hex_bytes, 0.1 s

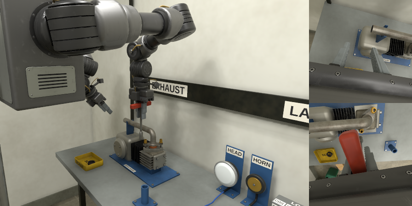R -56 275 957, 1 100 0, 75 0 -66, 20. L -245 294 1119, 49 77 41, 64 0 -77, 48. Camera 561, 0 22 98, 100 -1 0

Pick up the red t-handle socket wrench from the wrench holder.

8217FC8077E0802800FFF8008008008008008008FD
